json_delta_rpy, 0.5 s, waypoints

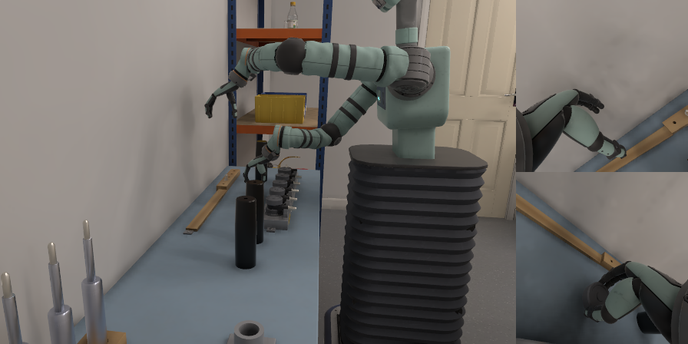R 504 -9 43, 0 0 -100, 94 -34 0, 41, tips 13 14 104, 17 67 105, 3 68 105. L 610 39 292, 0 0 -100, -99 -12 0, 70, tips 13 2 105, 18 -80 105, 4 -81 106. Base. Camera 285 1375 451, 14 -96 -25, -99 -15 1

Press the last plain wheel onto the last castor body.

{"right": {"position": {"x": -19.4, "y": -43.0, "z": 119.0}, "rotation": {"roll": -0.1, "pitch": -0.1, "yaw": 1.0}, "grip": 0.33, "thumb": {"thumb_x": 3.2, "thumb_y": 38.6, "thumb_z": -15.1}, "index": {"index_x": -0.3, "index_y": -26.9, "index_z": -7.9}, "middle": {"middle_x": 1.0, "middle_y": -15.9, "middle_z": -4.0}}, "left": {"position": {"x": -0.4, "y": 0.0, "z": 0.0}, "rotation": {"roll": 0.1, "pitch": 0.0, "yaw": 0.0}, "grip": 0.87, "thumb": {"thumb_x": -0.1, "thumb_y": 0.0, "thumb_z": 0.0}, "index": {"index_x": 0.0, "index_y": -0.1, "index_z": 0.0}, "middle": {"middle_x": 0.0, "middle_y": -0.1, "middle_z": 0.0}}}
